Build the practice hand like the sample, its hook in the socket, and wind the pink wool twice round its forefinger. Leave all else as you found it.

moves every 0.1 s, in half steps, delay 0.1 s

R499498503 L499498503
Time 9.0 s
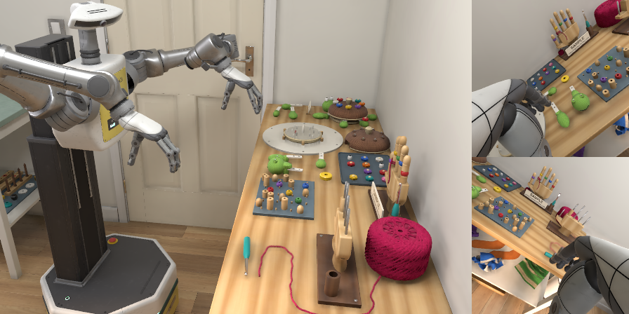C526 R444635515500600500597500478104t509490633i525612635m507613635r489613631e338559502 L502635623500600500402500522104t509510633i525388635m506387635r489387631e487601717

R499494503 L499496503
R496488501e503492497 L499488503e500492500
R496478501e503480497 L499478503e500482500
R497468503e505468496 L496468501e500470500
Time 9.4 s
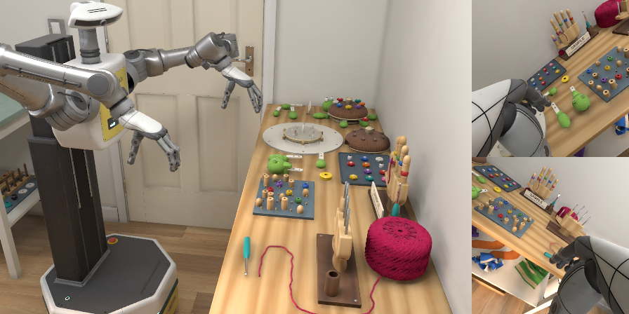C526 R444634515500600500597501478104t509490633i525612635m507613635r489613631e338558502 L502634623500600500402500522104t509510633i525388635m506387635r489387631e487601717

R499458503e505462496 L496462501e500462500
R499450503e503458497 L499452503e500456500
R498444501e500458500 L499444503e500452500
R496448501e500460500 L499448503e499456498
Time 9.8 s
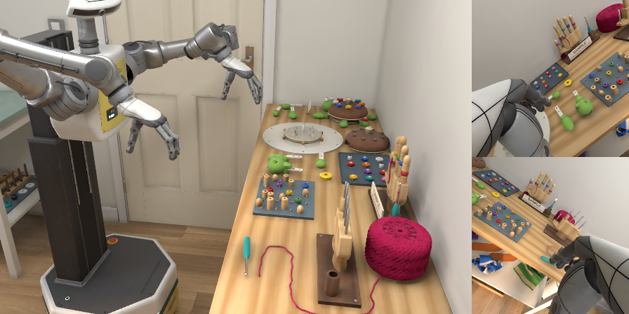C526 R444625515500600500597500478104t509490633i525612635m507613635r489613631e338550502 L502625623500600500402500522104t509510633i525388635m506387635r489387631e487593717

R497454503e503462497 L499454503e500460500
R499456503e505462496 L499456503e500462500
R499460503e505462496 L499460503e500462500
R496462501e505462496 L497462503e500464500
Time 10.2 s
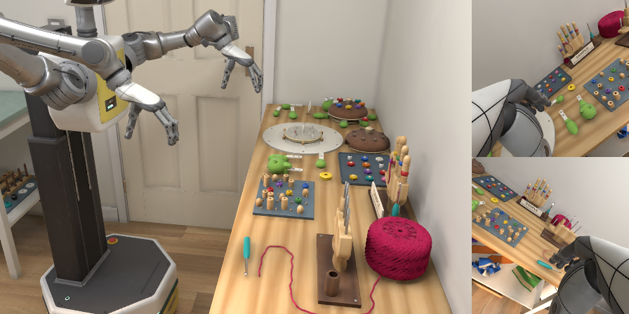C526 R444615515500600500597500478104t509490633i525612635m507613635r489613631e337541502 L502615623500600500402500522104t509510633i525388635m506387635r489387631e487583717

R496458501e505460496 L497458503e500460500
R499452503e505460496 L496454501e500458500
R499454503e505460496 L499456503e502460499
R497458503e505460496 L499458503e502462499
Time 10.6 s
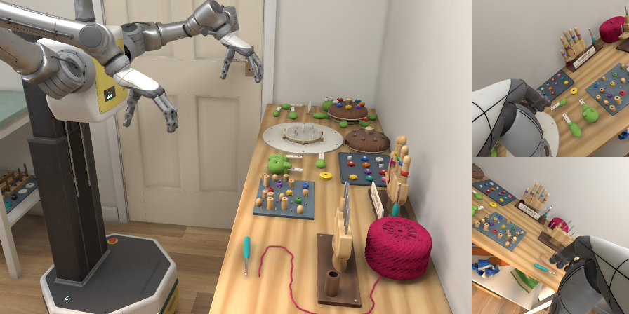C526 R444606515500600500597500478104t509490633i525612635m507613635r489613631e337533502 L502606623500600500402500522104t509510633i525388635m506387635r489387631e487574717

R497458503e505460496 L499458503e500460500
R499454503e503460497 L499456503e500458500
R498456501e505462496 L499458503e500460500
R496458501e505462496 L497458503e500462500
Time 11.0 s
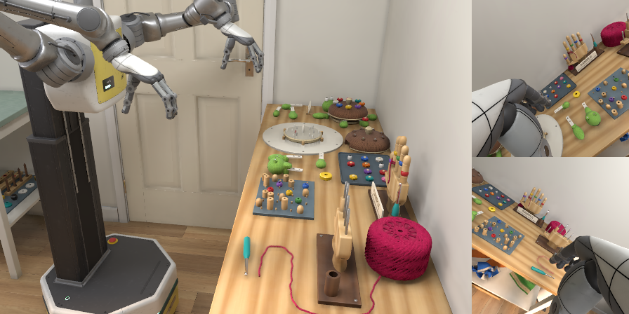C526 R444597515500600500597500478104t509490633i525612635m507613635r489613631e337524502 L502598623500600500402500522104t509510633i525388635m506387635r489387631e487566717

R497458503e505460496 L497458503e502462499
R497458503e505458496 L499458503e502462499
R497454503e505458496 L499454503e500458500
R499454503e505458496 L497456503e500458500
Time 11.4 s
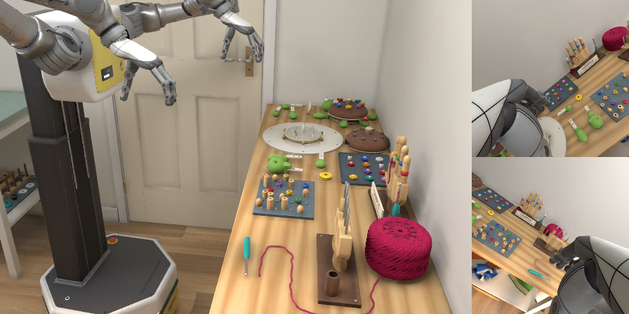C526 R444589515500600500597500478104t509490633i525612635m507613635r489613631e337515502 L502589623500600500402500522104t509510633i525388635m506387635r489387631e487557717

R498454501e505460496 L497454503e500458500
R496456501e503460497 L499456503e500460500
R497460503e505460496 L499460503e502462499
R497468503e509460494 L497470503e502468499
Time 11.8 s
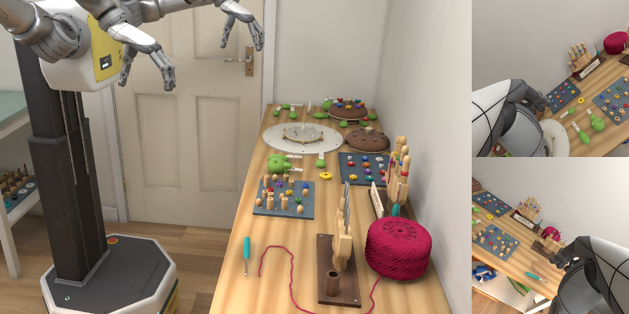C526 R444580515500600500597500478104t509490633i525612635m507613635r489613631e337506502 L502580623500600500402500522104t509510633i525388635m506387635r489387631e487548717

R497480503e509472494 L497480503e502478499
R499490503
hold
hold
